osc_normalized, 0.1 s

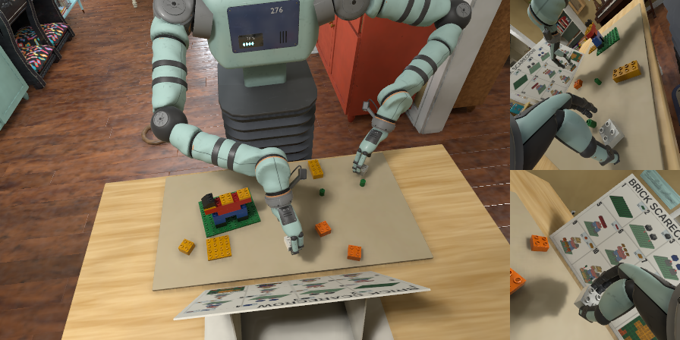R 559 3 864, 1 1 -100, 98 21 1, 26, tips 13 19 104, 17 57 105, 3 58 105. L 303 263 832, 0 0 -100, -71 70 0, 68, tips 13 1 105, 18 -80 106, 3 -80 105. Base. Camera 965 -72 1594, -67 0 -75, 9 99 -8

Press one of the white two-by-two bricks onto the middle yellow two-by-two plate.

[-0.064, -0.104, 0.076, 0.002, 0.001, 0.018, 0.73, 0.000, 0.000, 0.000, 0.000, 0.000, 0.000, 0.000, 0.000, 0.000, 0.000, 0.000, 0.000, 0.000, 0.000, 0.000, -0.69, 0.000, 0.000, 0.000, 0.000, 0.000, 0.000, 0.000, 0.000, 0.000, 0.000, 0.000, 0.000]
